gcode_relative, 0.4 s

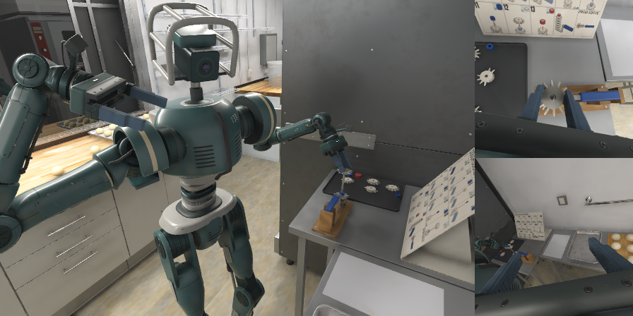R 230 -243 553, 67 64 -37, 67 -74 -8, 110. L 280 488 180, 59 -2 -81, -3 -100 0, 34. Base. Camera 721 -463 677, -68 60 -41, 68 73 -5

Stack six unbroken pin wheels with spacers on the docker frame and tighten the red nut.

T2 G91 G1 X0.1 Y0.0 Z-9.4 A0.0 B0.0 C0.0 S0.0
